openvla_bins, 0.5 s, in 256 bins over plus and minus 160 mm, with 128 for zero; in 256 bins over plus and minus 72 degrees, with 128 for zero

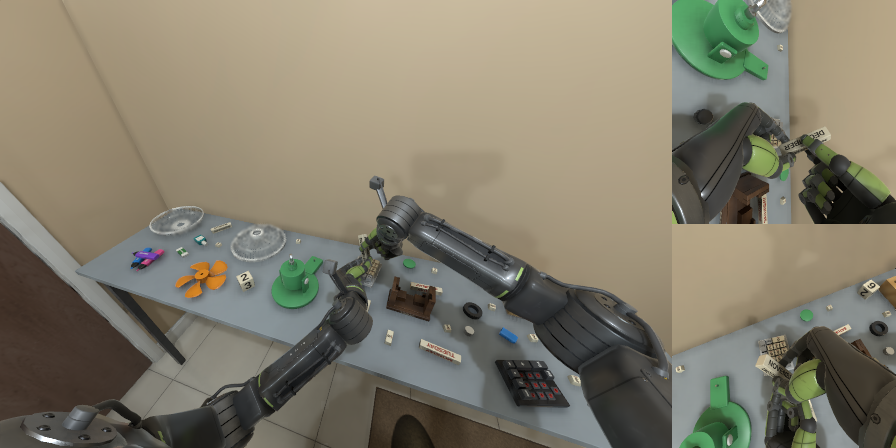R 87 66 623, -55 47 69, 78 0 62, 5, tips 15 32 124, 16 61 125, 7 44 67, -9 40 59, -21 40 54. L 79 101 621, 64 -43 64, 64 -17 -75, 5, tips 15 -32 124, 16 -60 125, 7 -45 62, -10 -43 56, -22 -42 51. Base. Head 17 36. Camera 601, 1 -80 -59

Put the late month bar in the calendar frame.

128 126 127 128 128 128 0 128 128 128 128 128 128 128 128 126 128 129 126 128 129 126 128 126 127 128 128 128 40 127 142 130 126 114 130 128 128 130 128 129 130 128 129 129 128 128 128 128 128
